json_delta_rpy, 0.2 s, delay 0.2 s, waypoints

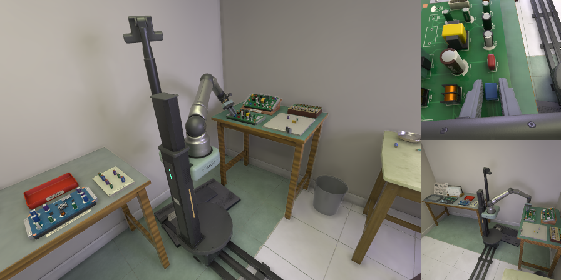R 626 155 32, 0 -69 -73, -100 0 -1, 22. Base. Camera -602 -723 607, 63 61 -47, 66 -75 -8

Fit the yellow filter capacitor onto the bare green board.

{"arm": {"position": {"x": -1.3, "y": 1.5, "z": 0.0}, "rotation": {"roll": 0.1, "pitch": 0.5, "yaw": 0.5}}, "base": {"forward": 0.0, "left": -0.6, "turn_left": 0.0}}
